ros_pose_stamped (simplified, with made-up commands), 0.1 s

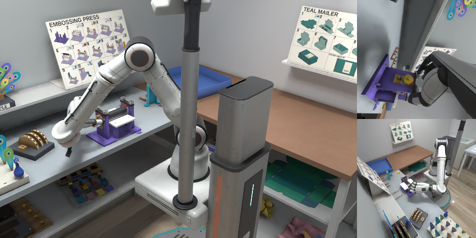R 519 97 131, 5 -97 -26, 97 -1 23, 25, tips 23 34 154, 23 99 157, 9 62 105, -14 57 93, -30 56 84. Base. Camera -752 971 889, 60 -66 -46, -73 -68 2
pose: {position: {x: 0.5195, y: 0.0965, z: 0.1312}, orientation: {x: 0.612, y: 0.504, z: -0.364, w: 0.489}}
gripper: {position: 0.0253}
thumb: {thumb_x: 0.0233, thumb_y: 0.0341, thumb_z: 0.1544}
index: {index_x: 0.0235, index_y: 0.0994, index_z: 0.1568}
middle: {middle_x: 0.0091, middle_y: 0.0620, middle_z: 0.1051}
ring: {ring_x: -0.0137, ring_y: 0.0568, ring_z: 0.0931}
little: {little_x: -0.0302, little_y: 0.0558, little_z: 0.0838}
base: {forward: 0.0000, left: 0.0000, turn_left: 0.000}

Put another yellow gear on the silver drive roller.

pose: {position: {x: 0.5188, y: 0.0950, z: 0.1797}, orientation: {x: 0.615, y: 0.545, z: -0.349, w: 0.451}}
thumb: {thumb_x: 0.0232, thumb_y: 0.0336, thumb_z: 0.1543}
index: {index_x: 0.0235, index_y: 0.0995, index_z: 0.1567}
middle: {middle_x: 0.0091, middle_y: 0.0620, middle_z: 0.1053}
ring: {ring_x: -0.0137, ring_y: 0.0571, ring_z: 0.0930}
little: {little_x: -0.0300, little_y: 0.0558, little_z: 0.0838}
